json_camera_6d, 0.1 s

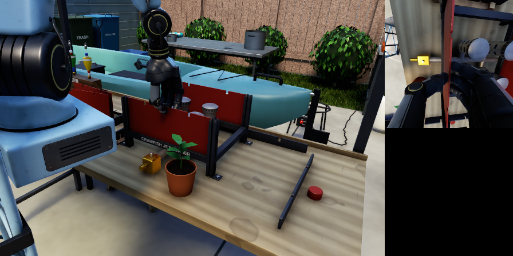R -91 -72 938, 5 84 54, 52 -48 70, 0, tips 0 -12 175, 30 10 178, 0 10 178, -30 10 178. Base. Camera 544, 3 -91 -42
{"arm": {"position": [-0.091, -0.072, 0.938], "rotation": [-0.850, -0.244, 0.466, 0.523, -0.481, 0.703], "gripper": 0.000, "thumb": [0.000, -0.012, 0.175], "index": [0.030, 0.010, 0.178], "middle": [0.000, 0.010, 0.178], "ring": [-0.030, 0.010, 0.178]}, "base": [0.000, 0.000, 0.000]}

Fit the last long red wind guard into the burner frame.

{"arm": {"position": [-0.091, -0.072, 0.939], "rotation": [-0.851, -0.244, 0.465, 0.522, -0.481, 0.704], "gripper": 0.001, "thumb": [0.000, -0.013, 0.175], "index": [0.030, 0.012, 0.178], "middle": [0.000, 0.012, 0.179], "ring": [-0.030, 0.012, 0.178]}, "base": [0.000, 0.000, 0.000]}
